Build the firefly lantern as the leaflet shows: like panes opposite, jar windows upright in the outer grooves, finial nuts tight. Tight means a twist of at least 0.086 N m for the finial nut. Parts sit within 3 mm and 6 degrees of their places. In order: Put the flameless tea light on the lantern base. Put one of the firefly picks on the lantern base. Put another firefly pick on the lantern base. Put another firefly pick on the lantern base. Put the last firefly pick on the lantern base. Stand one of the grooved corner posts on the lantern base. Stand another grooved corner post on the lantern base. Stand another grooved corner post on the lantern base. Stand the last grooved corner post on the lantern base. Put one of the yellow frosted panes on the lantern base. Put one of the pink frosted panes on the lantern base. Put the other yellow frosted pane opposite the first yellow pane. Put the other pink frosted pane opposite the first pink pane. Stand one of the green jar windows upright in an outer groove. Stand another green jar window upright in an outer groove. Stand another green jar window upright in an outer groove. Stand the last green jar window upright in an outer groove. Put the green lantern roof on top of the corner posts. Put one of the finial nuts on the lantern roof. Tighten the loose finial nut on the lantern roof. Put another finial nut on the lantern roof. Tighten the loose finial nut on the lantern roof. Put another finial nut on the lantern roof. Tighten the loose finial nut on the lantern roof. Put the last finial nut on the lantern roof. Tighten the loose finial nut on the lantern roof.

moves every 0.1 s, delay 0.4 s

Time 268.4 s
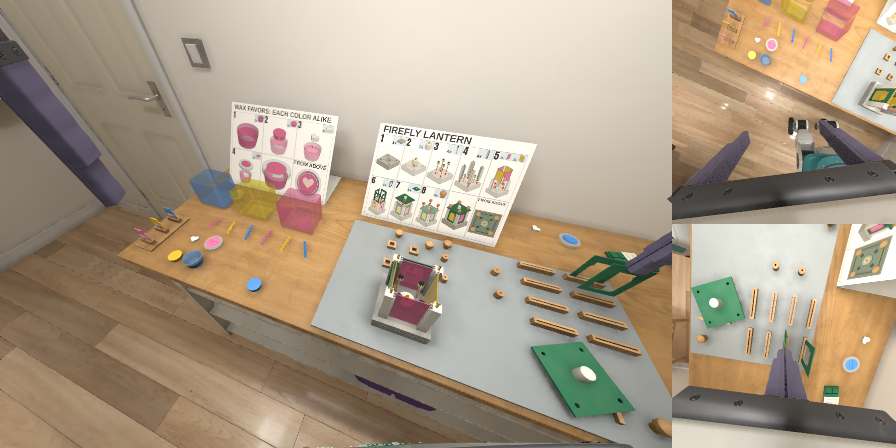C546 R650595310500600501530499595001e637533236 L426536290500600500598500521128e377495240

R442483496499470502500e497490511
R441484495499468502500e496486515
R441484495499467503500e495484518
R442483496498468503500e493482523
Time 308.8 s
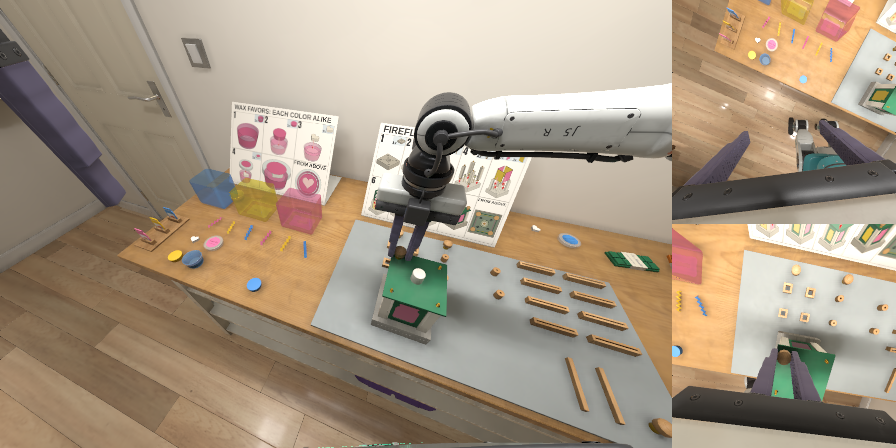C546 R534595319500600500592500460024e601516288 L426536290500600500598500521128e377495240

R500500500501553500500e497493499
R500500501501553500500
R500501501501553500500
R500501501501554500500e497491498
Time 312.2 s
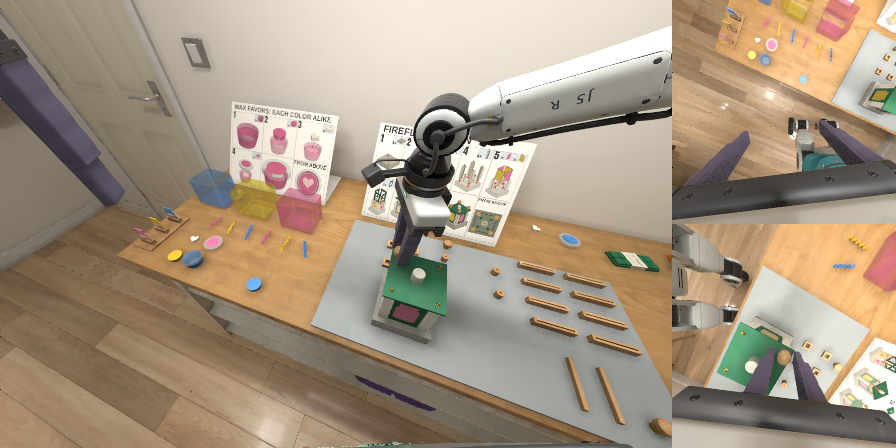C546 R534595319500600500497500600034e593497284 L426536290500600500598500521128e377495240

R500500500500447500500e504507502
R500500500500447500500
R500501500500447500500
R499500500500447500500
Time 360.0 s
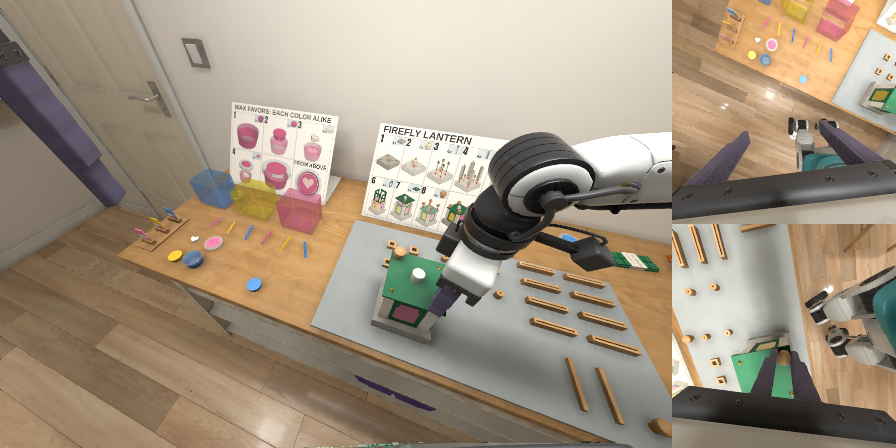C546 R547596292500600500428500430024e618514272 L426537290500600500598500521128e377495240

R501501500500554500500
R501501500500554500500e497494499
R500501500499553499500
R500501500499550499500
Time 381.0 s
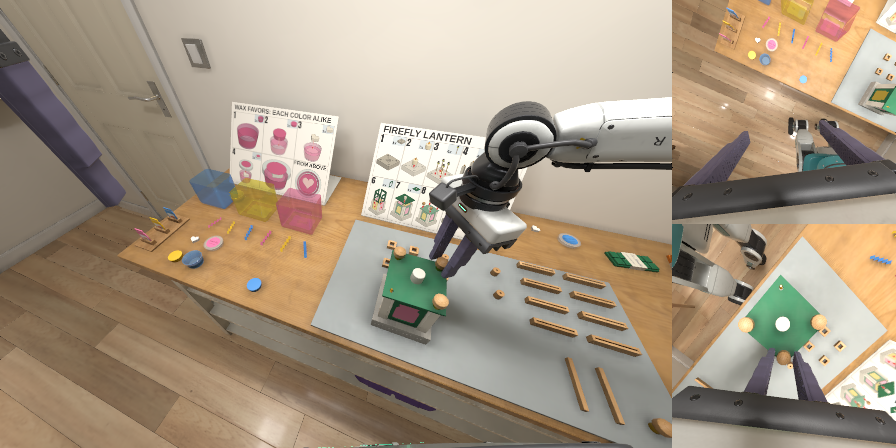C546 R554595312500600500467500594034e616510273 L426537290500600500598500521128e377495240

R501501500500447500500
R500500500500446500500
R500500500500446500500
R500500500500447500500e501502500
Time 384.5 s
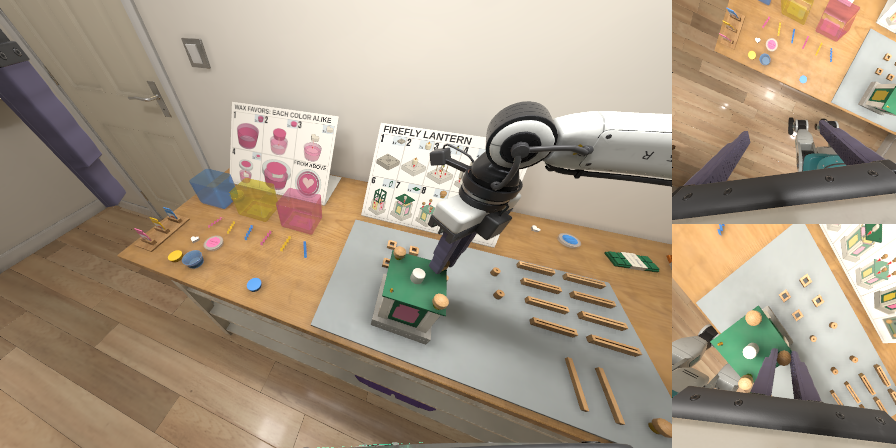C546 R554595312500600500590500544024e619520274 L426537290500600500598500521128e377495240

R500500500500552500500
R500500500500553500500
R500500500500553500500e500496499
R500500501501553500500
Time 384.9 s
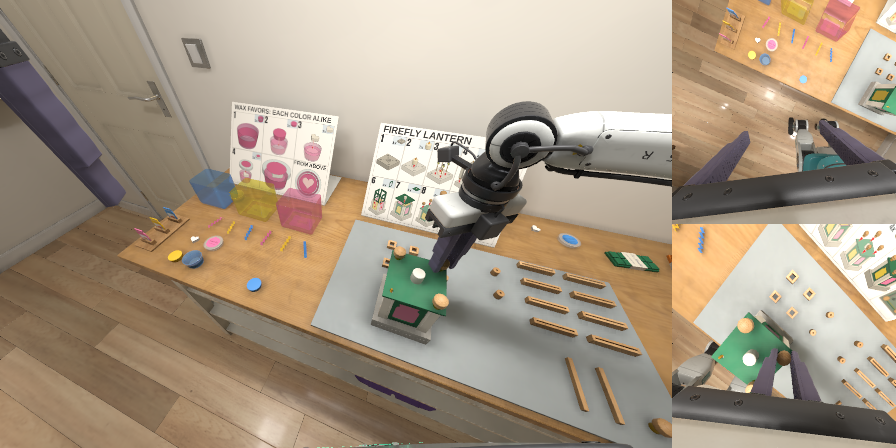C546 R554595312500600500599500516024e619520274 L426537290500600500598500521128e377495240

R500500501501553500500
R500500500501554500500e499495499
R500500500501554500500
R500500500501553500500
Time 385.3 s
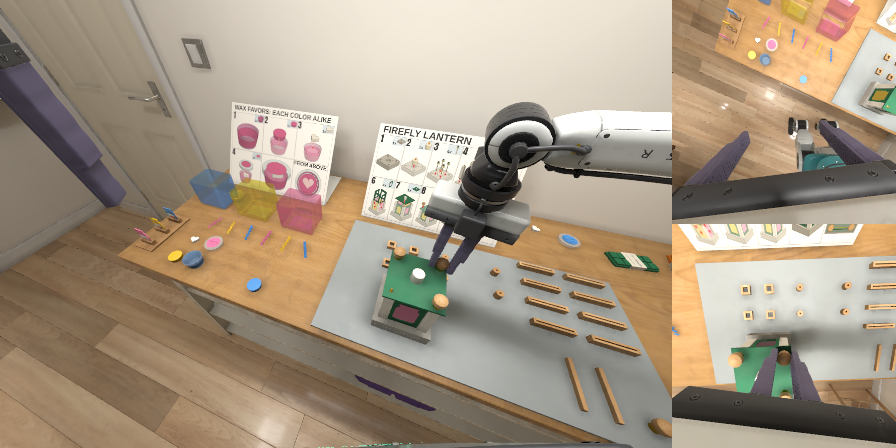C546 R554595312500600500580500440024e618519274 L426537290500600500598500521128e377495240

R500500501501553500500
R500500501501553500500e499495499
R500500501501553500500
R500500501501554500500
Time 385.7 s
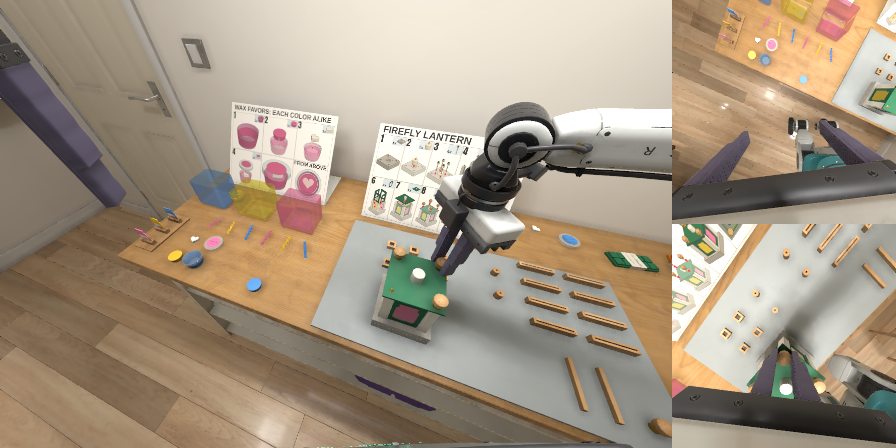C546 R554595312501600500510500401024e618517274 L426537290500600500598500521128e377495240

R500500501501554500500e499494499
R500500501501553499500
R500500500501553499500
R501500500501553500500e499495498
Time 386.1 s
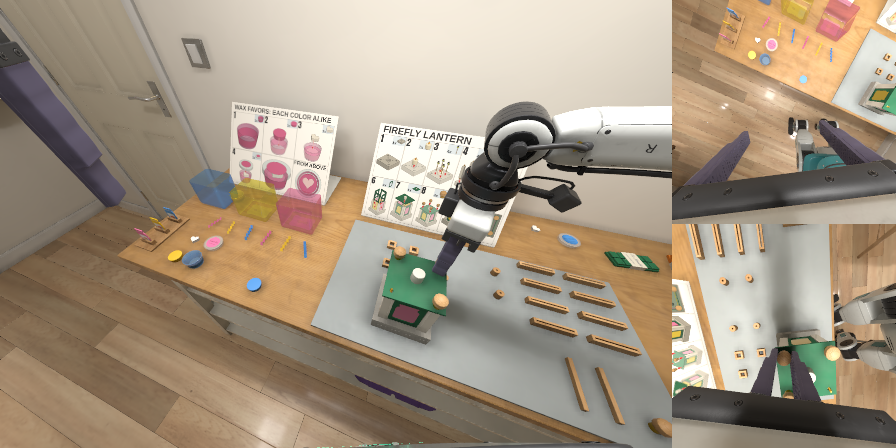C546 R554595312500600499434500425024e617515274 L426537290500600500598500521128e377495240

R501500500500553500500
R500500500500554499500
R500500500500554499500e498494500
R501500500500553500500
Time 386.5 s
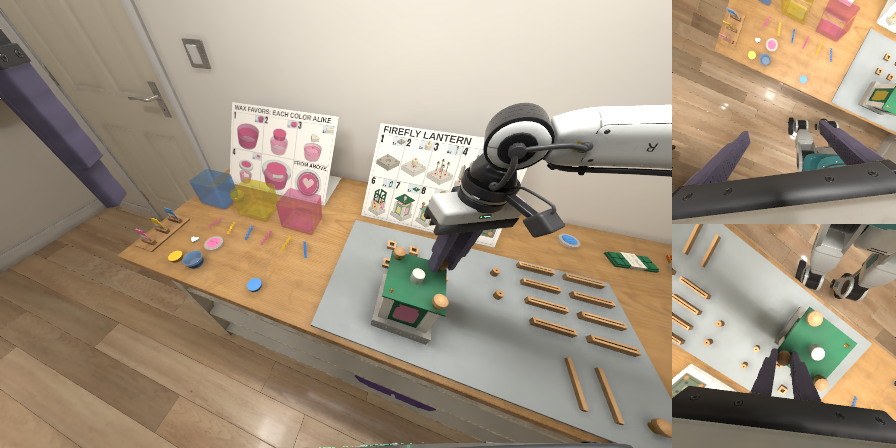C546 R554596312500600500400500497024e617514274 L426537290500600500598500521128e377495240

R500500500500550500500
R500500500500546499500e497493500
R500500500500538500500
R500500500500526500500
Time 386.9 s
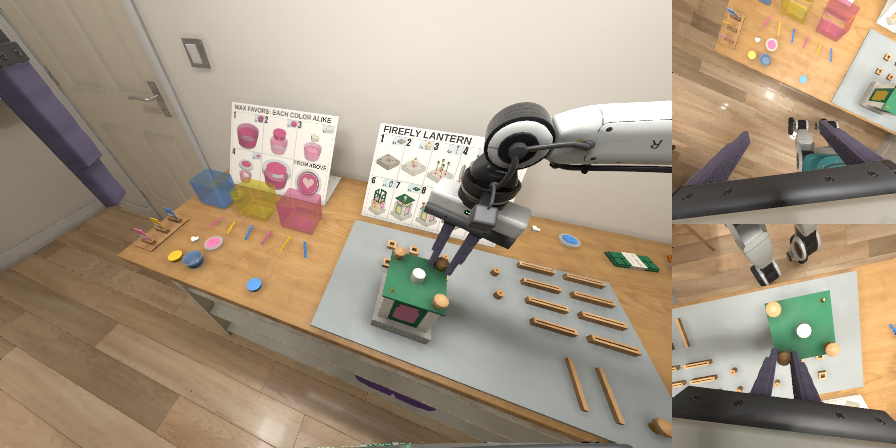C546 R554595312500600500430500572024e616511273 L426537290500600500598500521128e377495240

R500500501500514500500
hold
hold
R500500500501500500510
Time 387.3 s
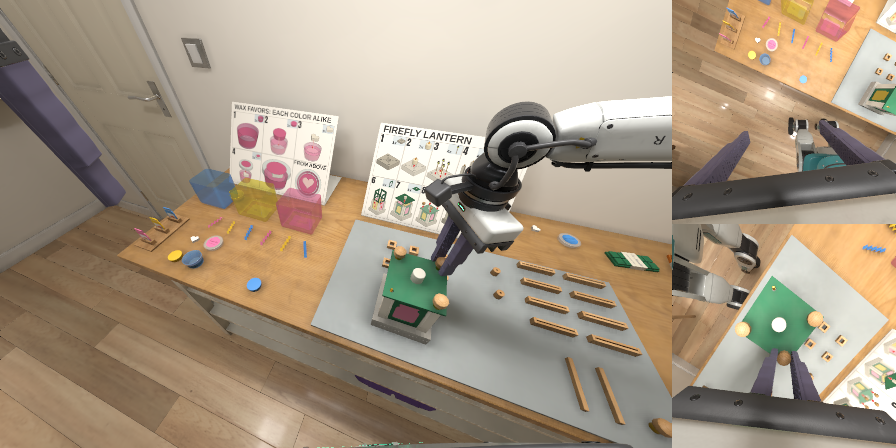C546 R554595312500600500492500600024e616509273 L426536290500600500598500521128e377495240

hold
hold
hold
R500500500500498500500
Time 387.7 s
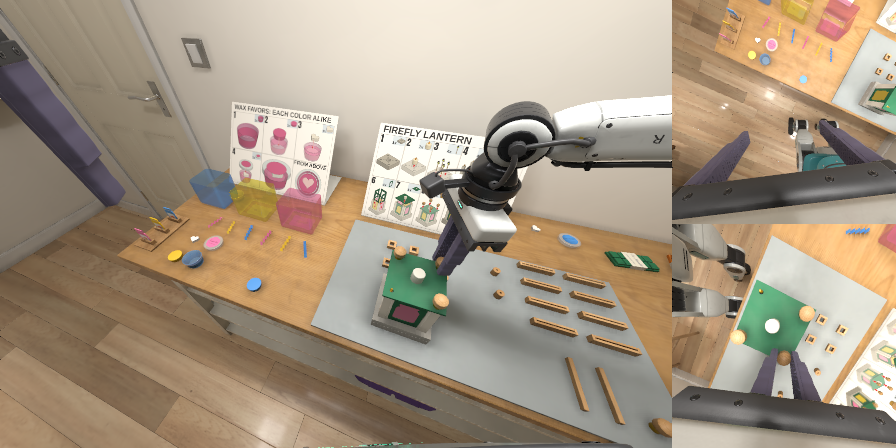C546 R554595312500600499504501600024e615509273 L426536290500600500598500521128e377495240

R500500500500487500500
R500500500500473500500
R500501500500460500500e500502501
R500500500500451500500
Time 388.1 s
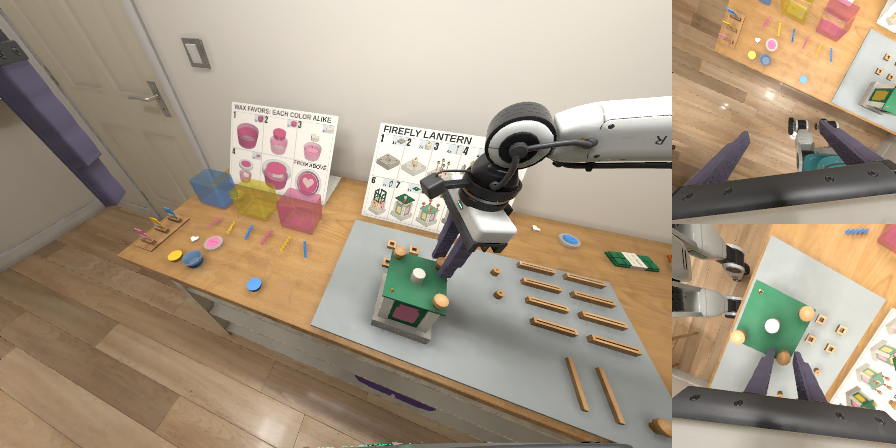C546 R554595312500600500505500600034e615509273 L426536290500600500598500521128e377495240

R500500500500448500500
R501500499500447499500
R500500500500447500500e500503501
R500500500500447500500
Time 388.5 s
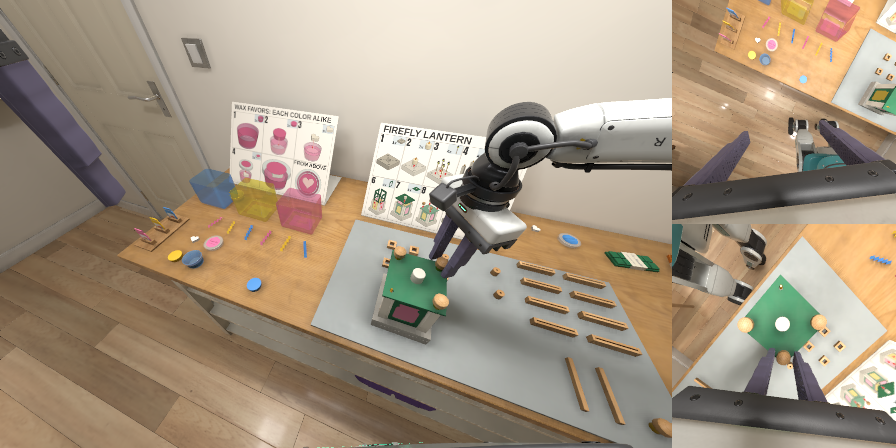C546 R554596312500600500467500594034e616510273 L426536290500600500598500521128e377495240

R500500500500446500500
R500500500500446500500
R500500500500447500500e501502500
R501500500500447500500
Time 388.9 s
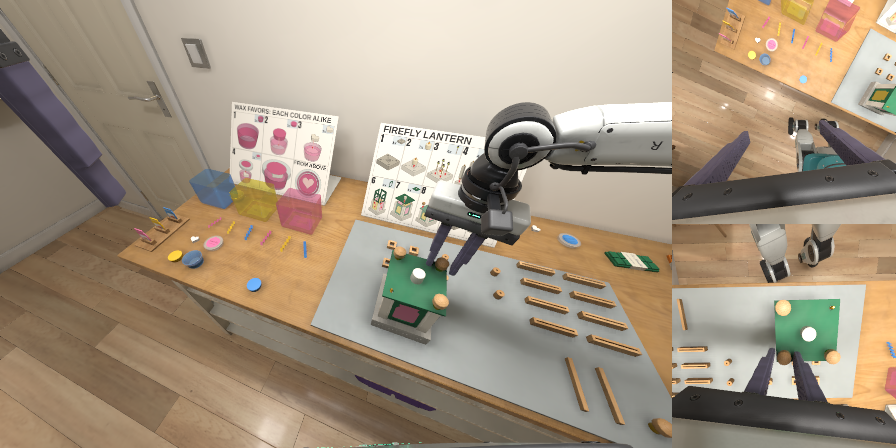C546 R554595312500600500409500541034e616512273 L426537290500600500598500521128e377495240

R500500500500447500500
R500500500500447500500
R500500500500447500500e499502501
R500500500499447500500
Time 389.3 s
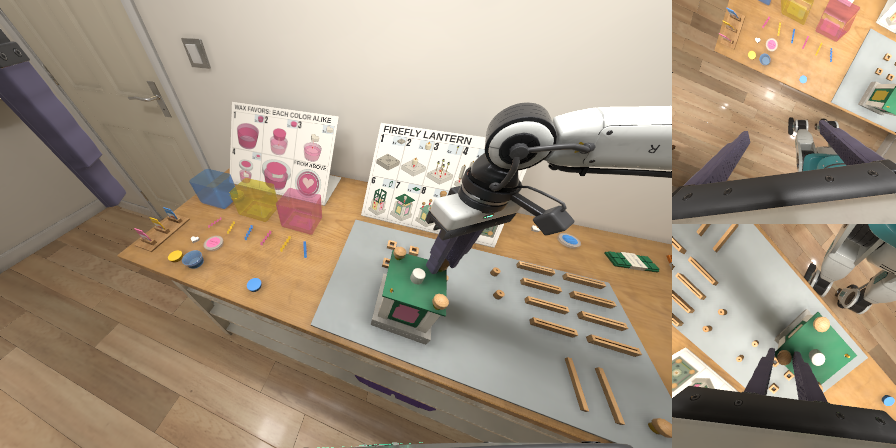C546 R554596312500600500408500460034e617514273 L426537290500600500598500521128e377495240

R500500500500447500500
R500500500500447500500
R500500500500446499500e500502501
R500500501500446500500
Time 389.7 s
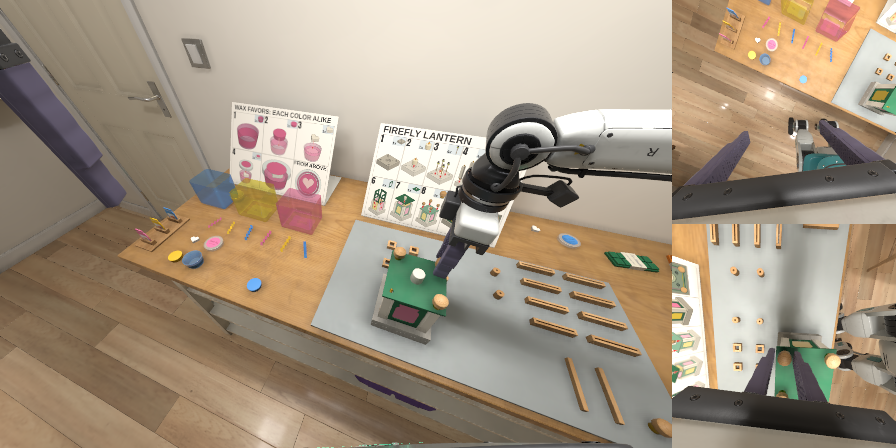C546 R554596312500600500466500406034e618516274 L426537290500600500598500521128e377495240

R500500500499447500500e501502500
R500501500500447500500
R500500500500447500500
R500500500500448499500e500501501
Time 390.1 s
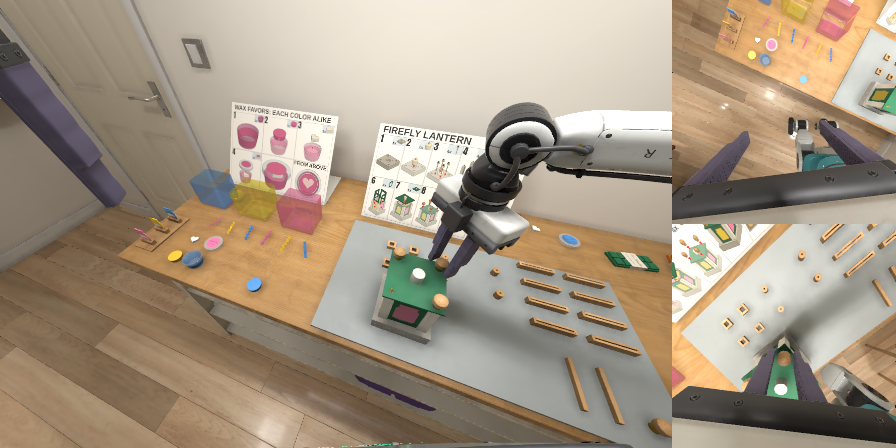C546 R554595312500600500546500411034e618518274 L426537290500600500598500521128e377495240

R500500500500451499500
R500500500500457500500
R500500500500469500500
R500500500500481500500
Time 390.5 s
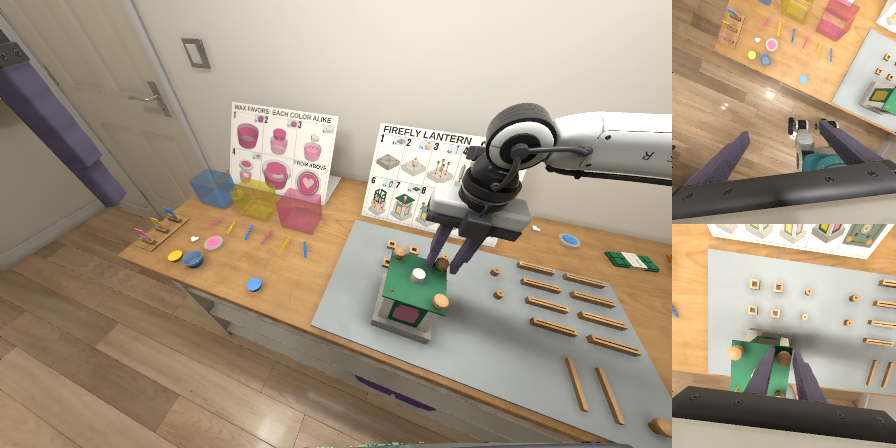C546 R554595312500600500596500473034e619520274 L426537290500600500598500521128e377495240

R500500500500491500500
R500500500500497500500
hold
hold
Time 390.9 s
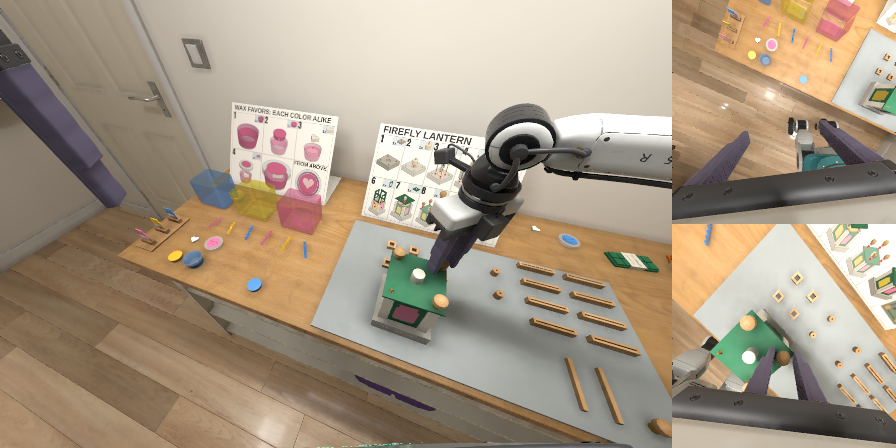C546 R554596312500600500593500536034e619521274 L426537290500600500598500521128e377495240

R500500500500501500482
hold
hold
hold
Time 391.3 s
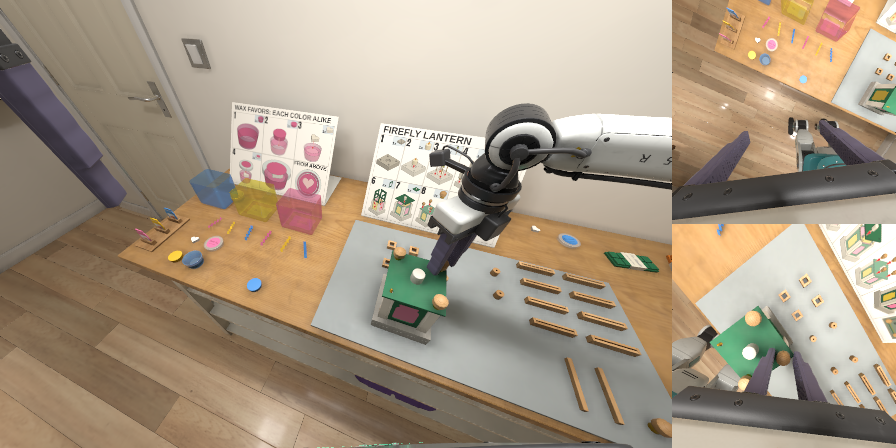C546 R554596312500600500590500544034e619521274 L426537290500600500598500521128e377495240

hold
hold
R500500500500507500500e500496499
R500500500500520500500
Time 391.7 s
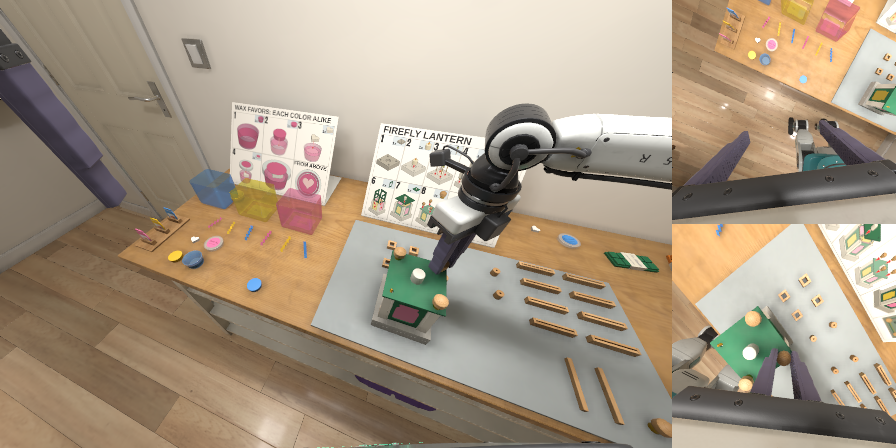C546 R554596312500600500590500543024e619521274 L426537290500600500598500521128e377495240

R500500500500533500500
R500500500500545500500
R500500500500551500500e499496500
R500500500500553500500
R500500500500553500500
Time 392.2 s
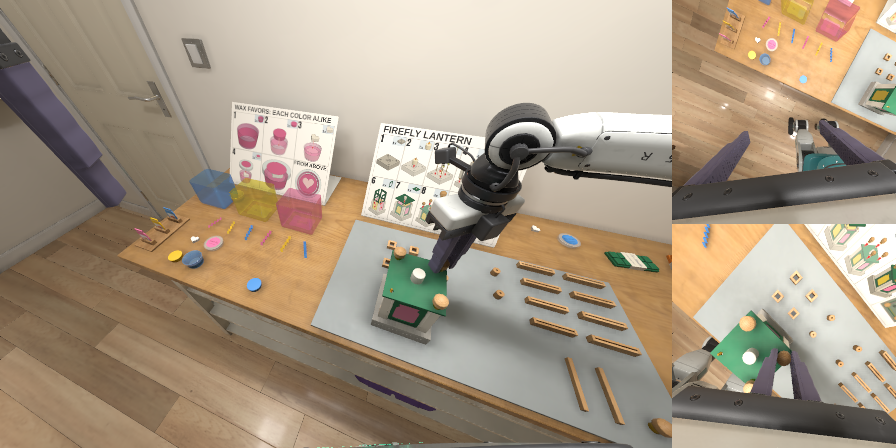C546 R554596312500600500597500523024e619520274 L426537290500600500598500521128e377495240

R500500500501553500500e501496498
R500500500501554500500
R500500501501554500500
R500500501501553501500e500495498
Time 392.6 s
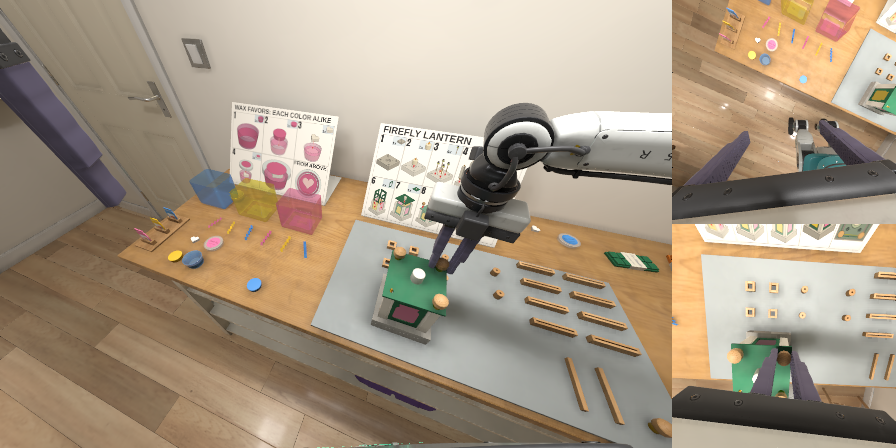C546 R554596312501600500585499448024e618519274 L426537290500600500598500521128e377495240

R500500500501553501500
R500500500501553500500
R500500501501553500500
R500500501501554500500e499495499
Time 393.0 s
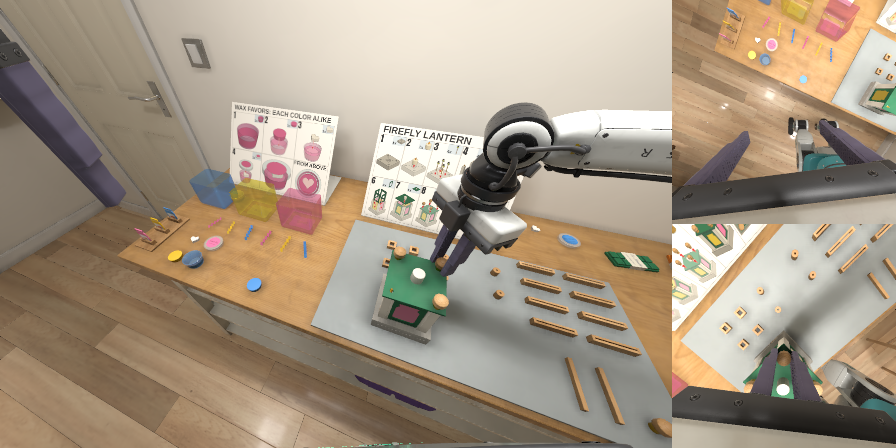C546 R554596312501600500520499402024e618518274 L426537290500600500598500521128e377495240

R500500501501554500500
R500500501501553500500
R500500501501553500500e498495500
R500500500500553500500
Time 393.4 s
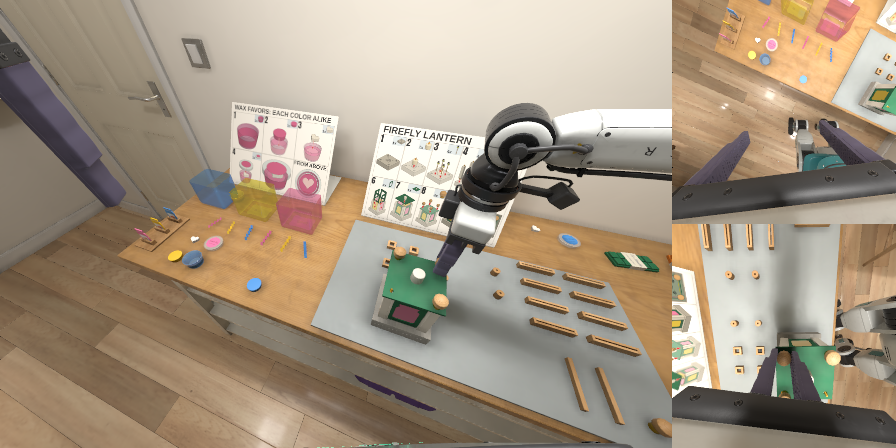C546 R554596312500600500442500419024e618516274 L426537290500600500598500521128e377495240

R500501500500553500500
R500501500500554500500e497494500
R500501501500554500500
R500501501500553500500
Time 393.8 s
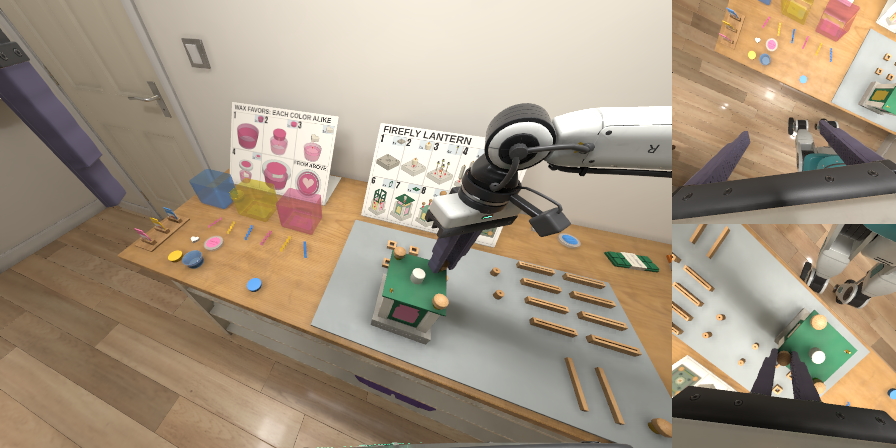C546 R554596312500600500401500487024e617514274 L426537290500600500598500521128e377495240

R500501501500553500500e498494499
R500501500501551500500
R501501500501547500500
R501501500500538500500
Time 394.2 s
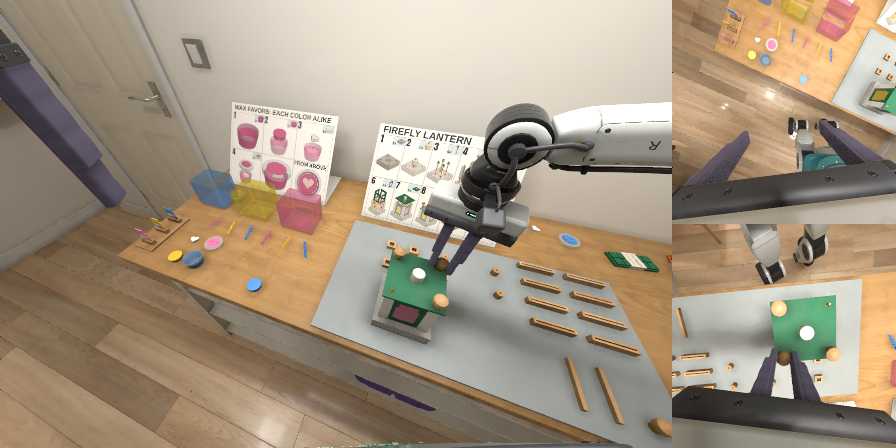C546 R554596312500600500423500564024e616512274 L426537290500600500598500521128e377495240

R500500500499526500500
R500500500500515500500
hold
hold
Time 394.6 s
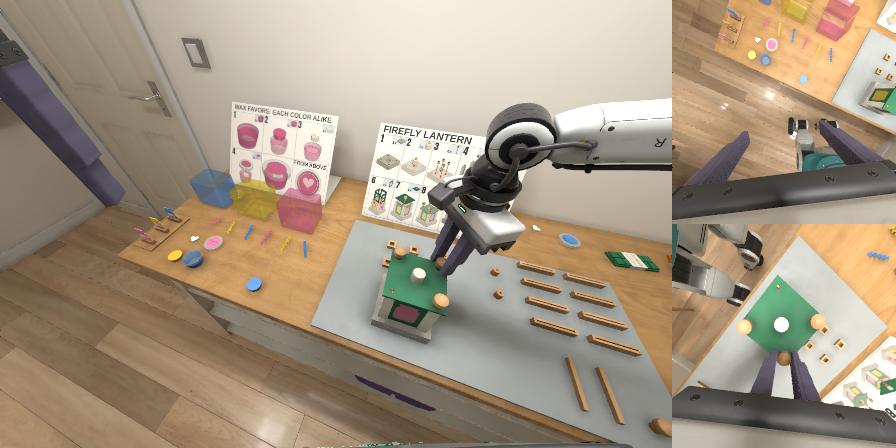C546 R554595312500600501486499599024e616510273 L426536290500600500598500521128e377495240

R500500500500501500500
hold
R500500500500501500518
hold
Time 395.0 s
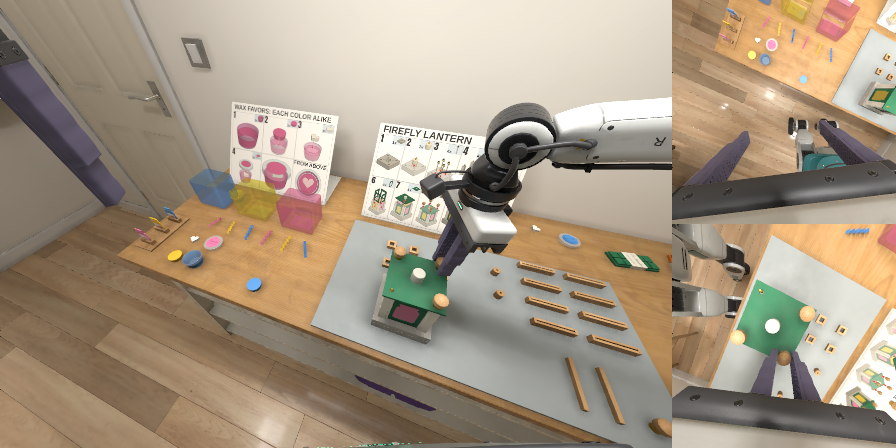C546 R554595312500600500505500600024e616509273 L426536290500600500598500521128e377495240

hold
hold
hold
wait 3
R500486500
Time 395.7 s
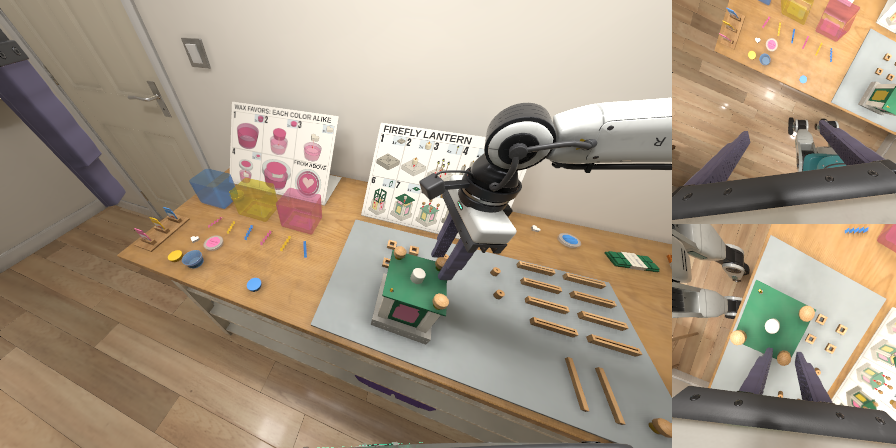C546 R554595312500600500505500600042e616509273 L426536290500600500598500521128e377495240

R500471500e499487494
R500467500
R500471500
R500483500
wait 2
